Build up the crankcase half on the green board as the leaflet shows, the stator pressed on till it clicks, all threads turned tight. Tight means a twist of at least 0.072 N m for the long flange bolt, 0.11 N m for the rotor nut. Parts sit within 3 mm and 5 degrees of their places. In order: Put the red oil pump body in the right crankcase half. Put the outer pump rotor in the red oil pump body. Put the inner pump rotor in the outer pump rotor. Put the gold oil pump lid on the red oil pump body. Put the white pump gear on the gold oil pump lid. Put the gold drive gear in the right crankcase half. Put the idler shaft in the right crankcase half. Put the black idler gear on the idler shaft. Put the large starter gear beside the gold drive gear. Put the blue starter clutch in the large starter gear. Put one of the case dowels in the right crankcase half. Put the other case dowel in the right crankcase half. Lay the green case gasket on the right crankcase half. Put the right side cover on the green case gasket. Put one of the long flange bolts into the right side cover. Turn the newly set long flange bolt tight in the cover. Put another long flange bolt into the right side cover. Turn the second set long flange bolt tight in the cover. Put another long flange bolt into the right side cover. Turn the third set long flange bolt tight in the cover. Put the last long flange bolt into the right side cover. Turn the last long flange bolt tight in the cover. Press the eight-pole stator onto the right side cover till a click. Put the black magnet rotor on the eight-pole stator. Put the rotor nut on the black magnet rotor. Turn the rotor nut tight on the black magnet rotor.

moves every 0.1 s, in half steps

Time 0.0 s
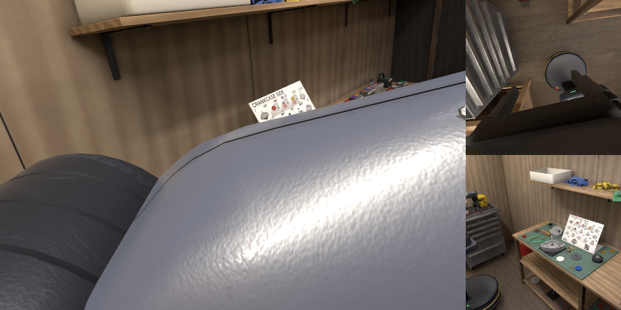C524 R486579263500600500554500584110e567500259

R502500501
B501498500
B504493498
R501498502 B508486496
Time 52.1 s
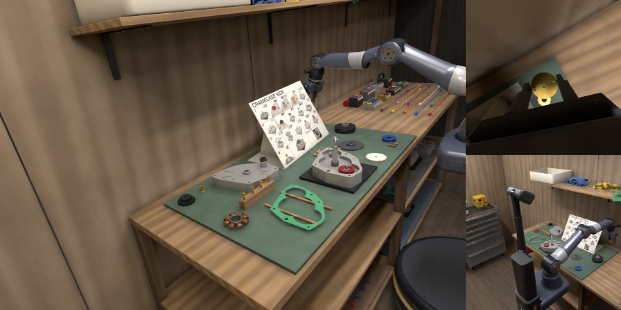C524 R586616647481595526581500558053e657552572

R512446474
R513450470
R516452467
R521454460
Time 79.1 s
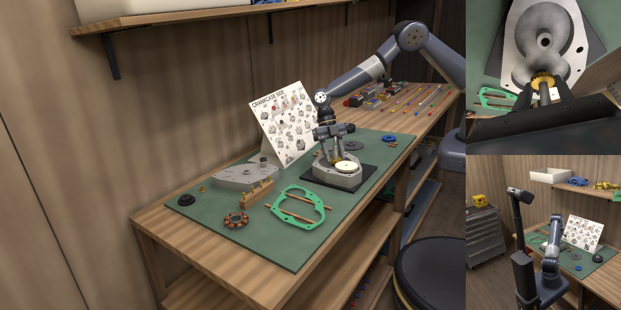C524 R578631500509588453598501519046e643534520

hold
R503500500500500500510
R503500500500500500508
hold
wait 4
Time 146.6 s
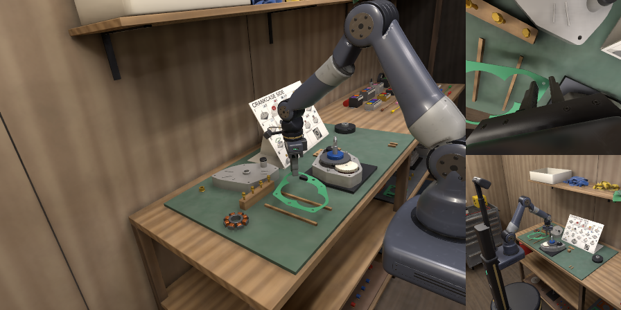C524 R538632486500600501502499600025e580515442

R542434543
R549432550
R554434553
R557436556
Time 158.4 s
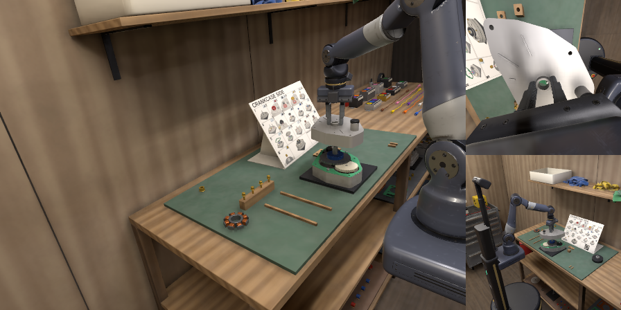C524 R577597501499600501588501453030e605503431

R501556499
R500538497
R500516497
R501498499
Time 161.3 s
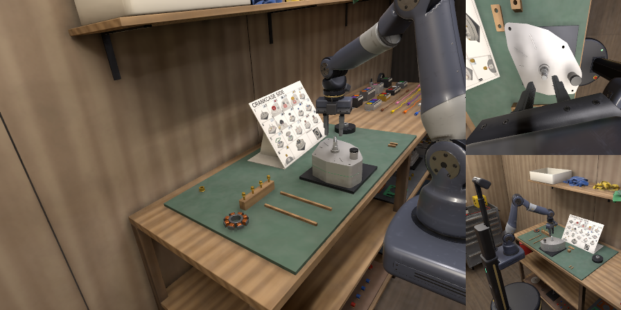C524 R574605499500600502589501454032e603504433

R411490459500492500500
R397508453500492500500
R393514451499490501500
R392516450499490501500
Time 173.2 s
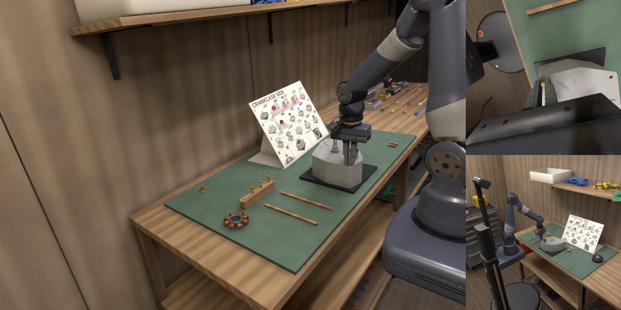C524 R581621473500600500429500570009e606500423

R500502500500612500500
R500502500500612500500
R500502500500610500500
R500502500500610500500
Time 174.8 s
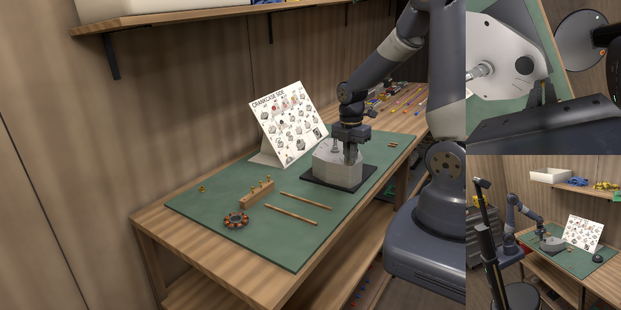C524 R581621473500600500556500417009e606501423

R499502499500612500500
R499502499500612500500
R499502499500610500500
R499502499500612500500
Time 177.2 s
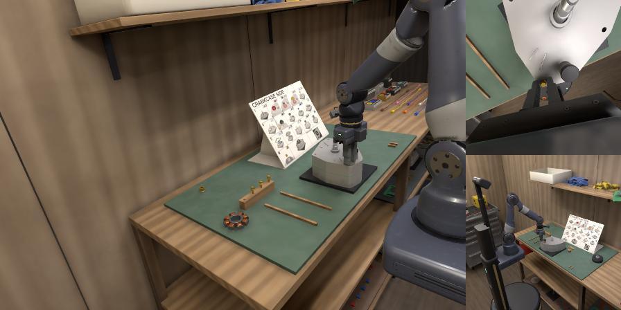C524 R581622473500600501573500568017e606501423

R500498500500382500500
R500500500500382500500
R501500499500382500500
R503500500500382500500
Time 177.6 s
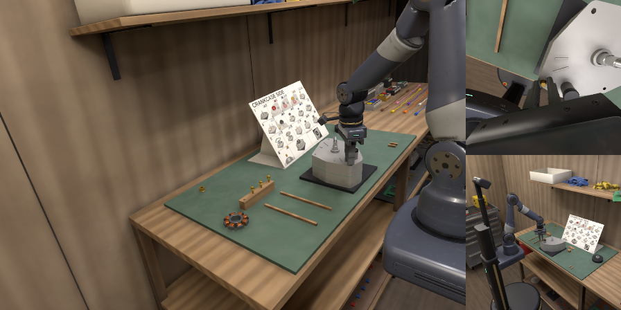C524 R581621473500600500493500600017e606501423

R501498501500382500500
R500498500500382500500
R500500500500388500500
R501500499500414500500
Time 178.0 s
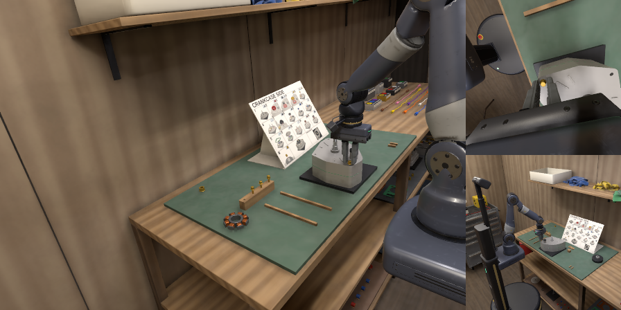C524 R581621473499600500425499566017e606501423

R501500499500448500500
R500498500500476500500
hold
hold
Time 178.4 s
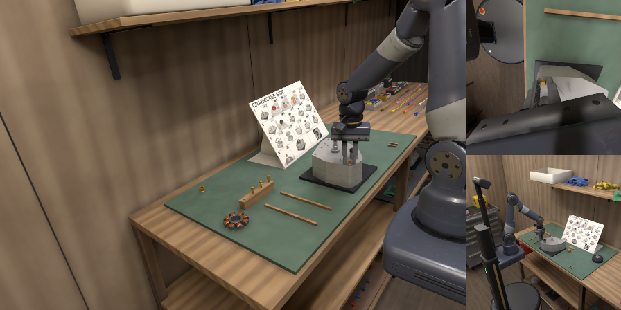C524 R580621473500600500407500536017e606501423

hold
R503500500500516500483
R503500500500538500500
R500500500500572500500
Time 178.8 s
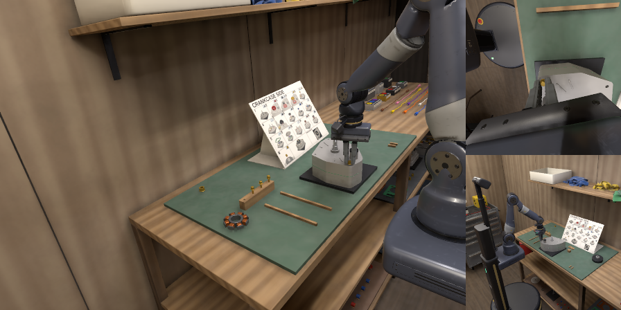C524 R581621473500600500416500555009e606501423

R500500500500604500500
R500500500500616500500
R500500500500616500500
R500500500500618500500
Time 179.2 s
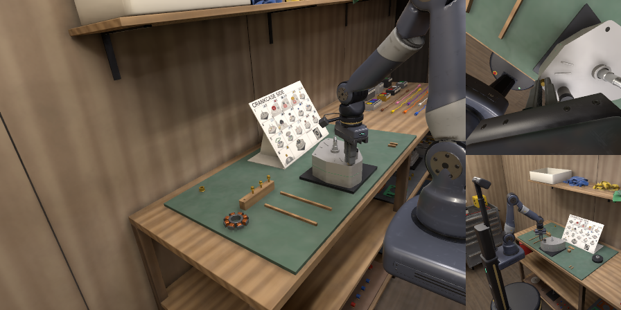C524 R581621473500600500477500597009e606501423

R500500500500618500500
R500500500500618500500
R500500500500618500500
R500500500500618500500
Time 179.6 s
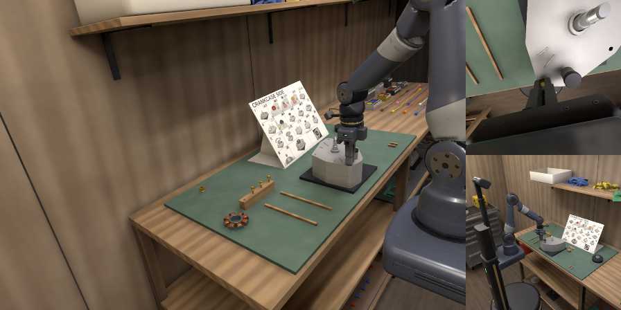C524 R581621473500600500570500572009e606500422

R500500500500620500500
R500500500500618500500
R500500500500618500500
R501500501500618500500
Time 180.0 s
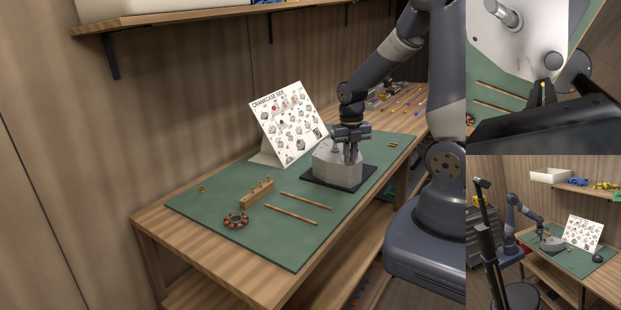C524 R581621473500600500599500490009e606500422

R501500501500618500500
R501500501500618500500
R501500501500618500500
R501500501500618500500
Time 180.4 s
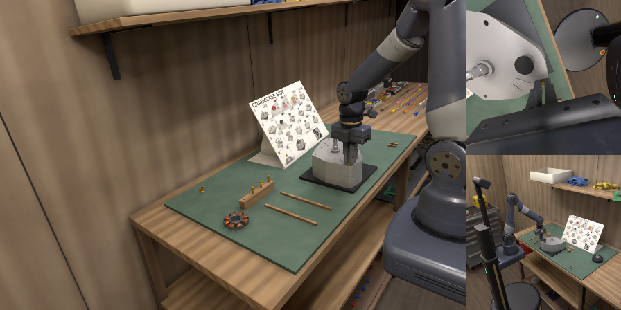C524 R581621473500600500554500416009e606501423

R501500501500620500500
R501500501500618500500
R503500500500618500500
R503500500500618500500
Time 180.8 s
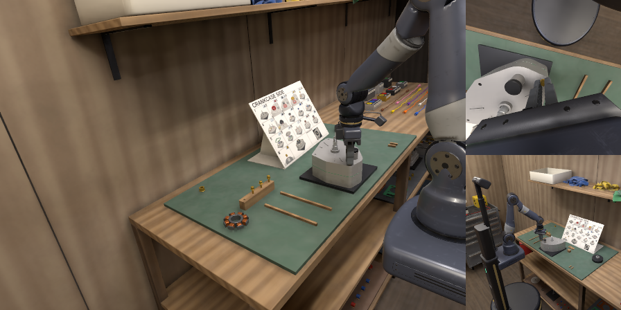C524 R581621473499600500468500405009e606501423

R503500500500612500500
R501500499500584500500
R501500499500550500510
R501500499500510500508
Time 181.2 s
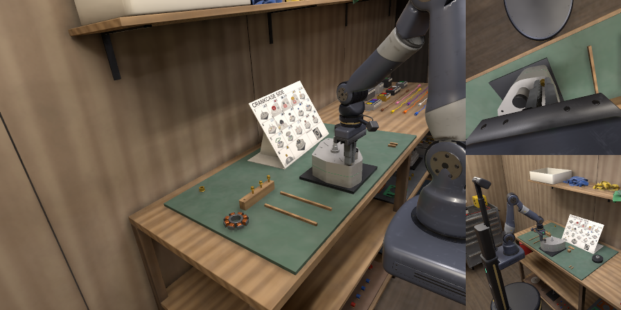C524 R581621473499600500425500434009e606501423

R501500499500470500500
R500500500500428500500
R500500500500398500500
R500498500500384500500
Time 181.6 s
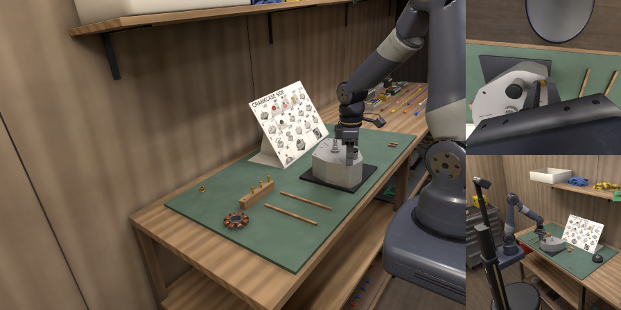C524 R581622473500600500474500403017e606501423

R501498501500382500500
R501500501500382500500
R501500499500382500500
R501500499500384500500
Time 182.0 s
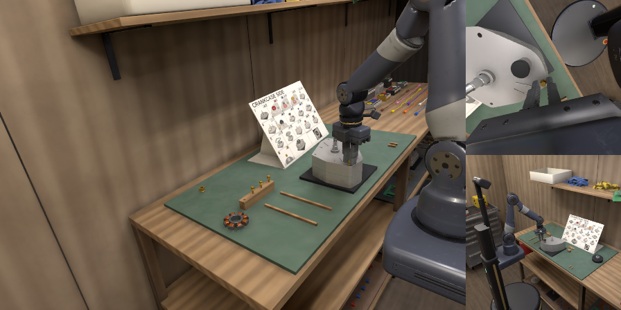C524 R581621473500600500550500413017e606501423

R500500500500382500500
R500500500500382500500
R500498500500382500500
R501498499500384500500
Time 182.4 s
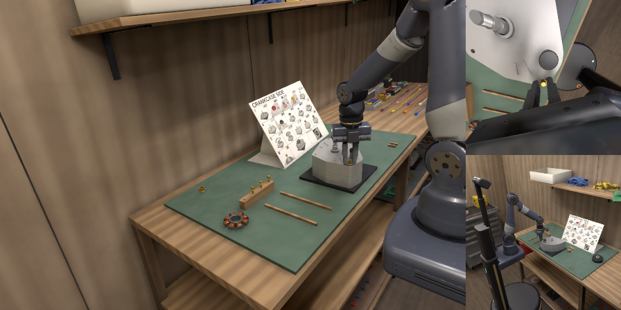C524 R581621473500600500600500496017e606501423

R500500500500384500500
R501500501500382500500
R501500501500382500500
R501500499500380500500
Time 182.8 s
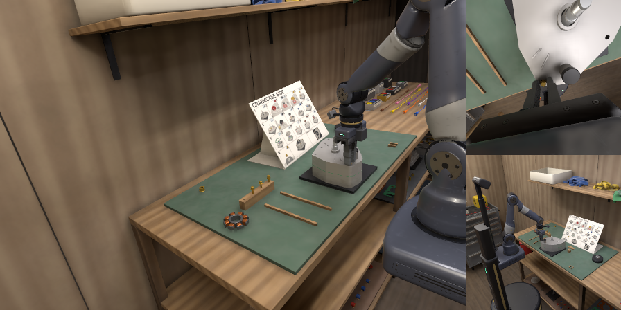C524 R581621473499600500574500568017e606501423

R501500499500382500500
R500500500500382500500
R500498500500382500500
R500498500500382500500
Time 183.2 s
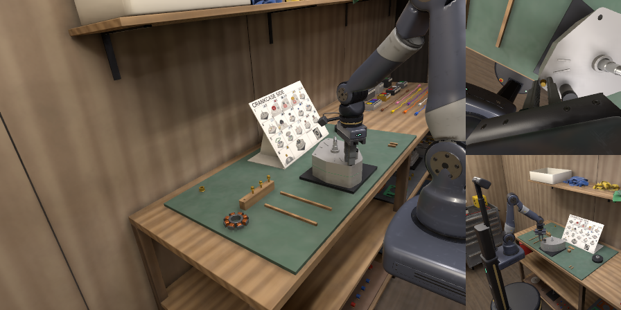C524 R581621473499600500482500598017e606501423

R500500500501380499500
R501500499501382499500
R501500499500388500500
R501500501500416500500
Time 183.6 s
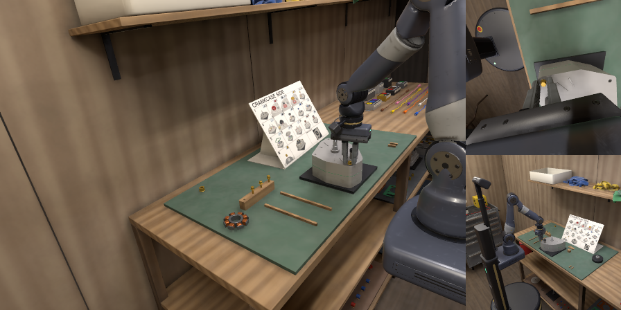C524 R581622473500600500414499551017e606500423

R501500501500452500483
R500498500500492500500
R501498499500530500500
R500500500500570500500
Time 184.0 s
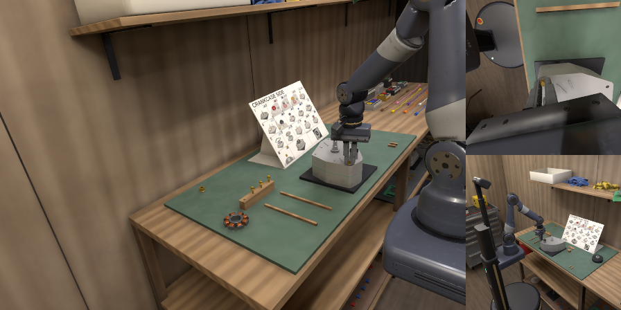C524 R581622473500600500416500554009e606501423

R500500500500602500500
R500500500501616501500
R500500500501620501500
R500500500500620500500
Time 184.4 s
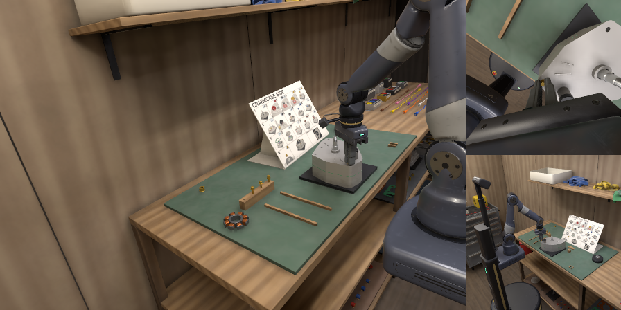C524 R581622473500600501477499597009e606501423

R500500500499618501500
R500500500500616500500
R500500500500618500500
R500500500501618501500
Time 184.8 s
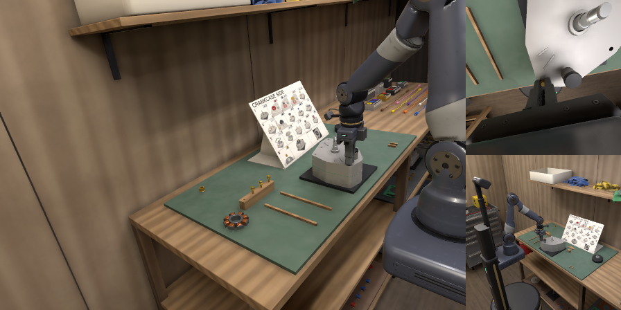C524 R581622473500600500570500571009e606501423

R500500500501618501500
R500500500500618500500
R500500500499618501500
R500500500501618501500
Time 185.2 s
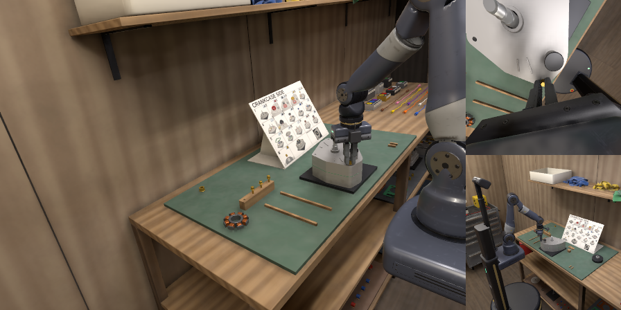C524 R581622473500600500600500490009e606501423

R500500500501618501500
R500500500500620500500
R500500500500620500500
R500500500501616501500
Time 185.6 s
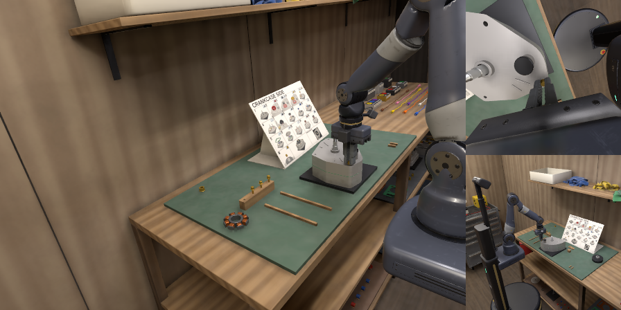C524 R581622473500600500554500416009e606501423

R500500500501618501500
R500500500500618500500
R500500500500620500500
R500500500501616501500
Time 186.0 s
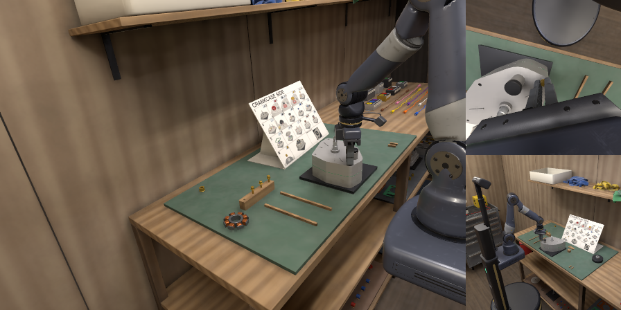C524 R581622473500600500478500402009e606501423

R500500500501612501500
R500500500500586500500
R500500500500552500500
R500500500500524500500
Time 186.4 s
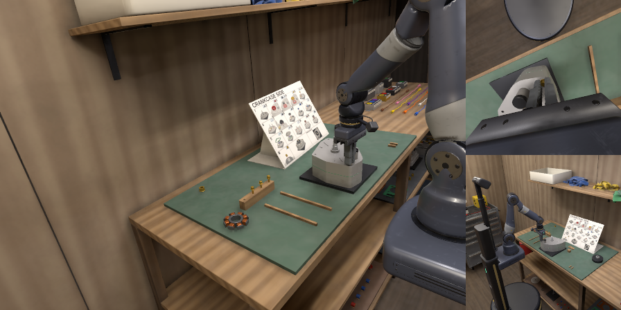C524 R581622473500600500423500436009e606501423

R500500500500508500500
hold
hold
R500500500500482500510
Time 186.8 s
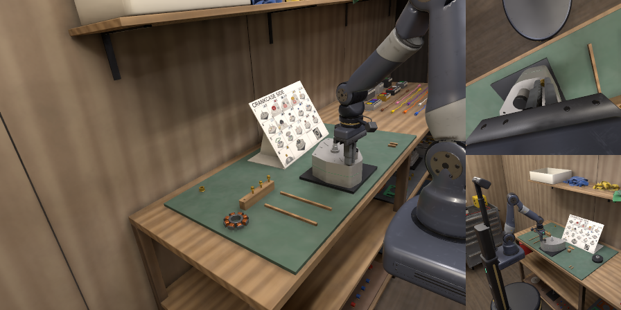C524 R581622473500600500423500436009e606501423

R500500500500460500508
R500500500500428500500
R501498499500398500500
R501498499500386500500
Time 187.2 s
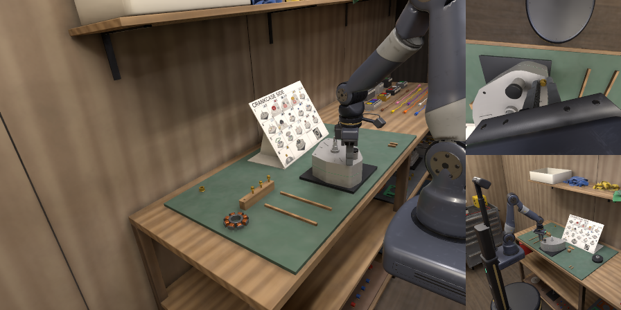C524 R581622473500600501473501404017e606501423

R503500500500382500500
R501500501500380500500
R500500500500380500500
R500500500500382500500
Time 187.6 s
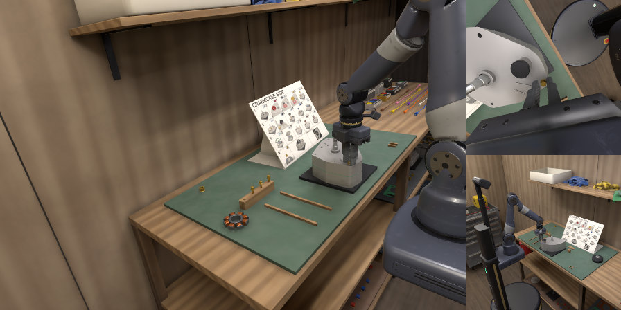C524 R581622473500600501559501419017e606501423

R501500499500380500500
R501500499499382499500
R501498499499382499500
R500498500500382500500
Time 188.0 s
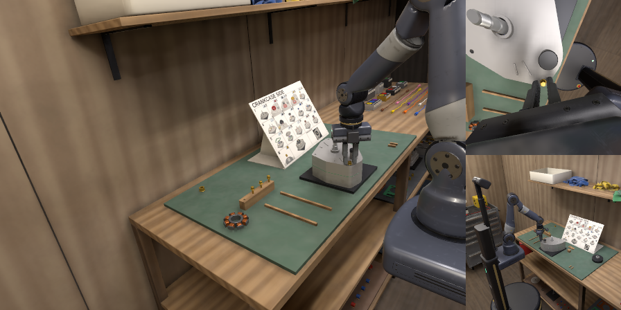C524 R581622473500600500600500496017e606501423

R501500501500382500500
R501500501500382500500
R500500500500382500500
R500500500500380500500
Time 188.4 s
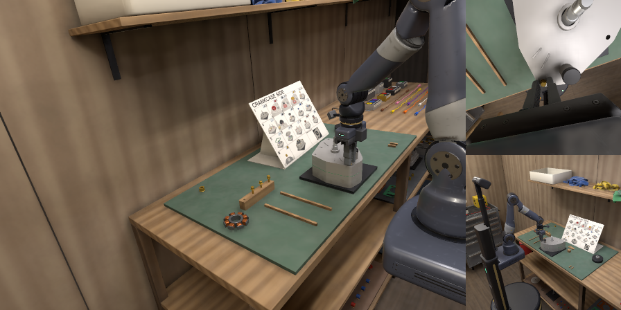C524 R581622473500600500565500576017e606501423

R500500500500382500500
R501498499500384500500
R501498499500382500500
R500500500500382500500
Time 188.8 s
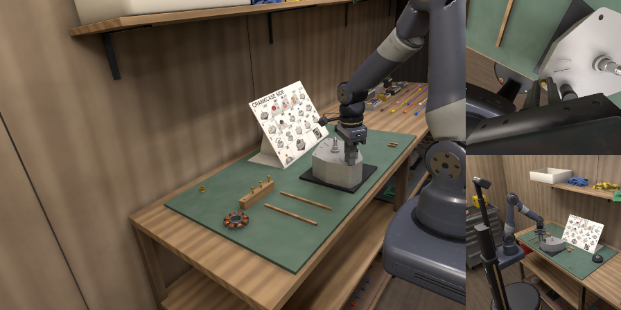C524 R581622473499600500481500598017e606501423

R501500501500382500500
R501500501500384500500
R500500500500388500500
R500500500500414500500
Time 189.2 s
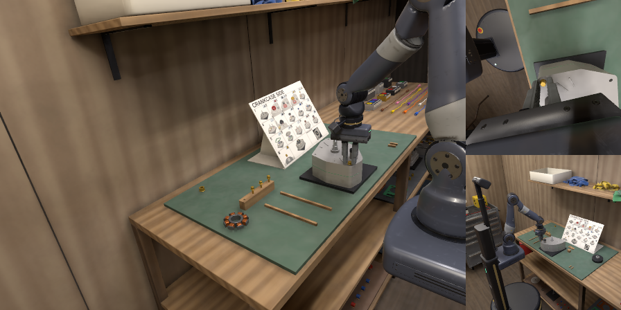C524 R581622473500600500414500551017e606501423

R501498499501448501483
R501498499501492501500
R500500500500530500500
R500500500500570500500
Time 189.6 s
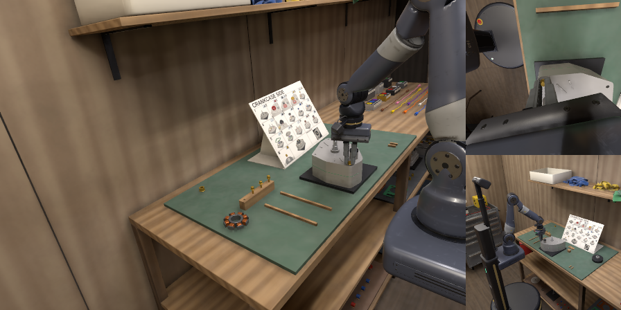C524 R581622473499600500413499549009e606501423

R500500500500602500500
R500500500500616500500
R500500500500620500500
R500500500500618500500
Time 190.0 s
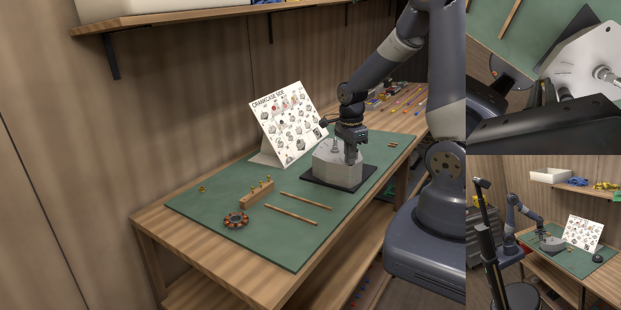C524 R581622473500600501488499599009e606501423

R500500500500618500500
R500500500500620500500
R500500500500618500500
R500500500500618500500
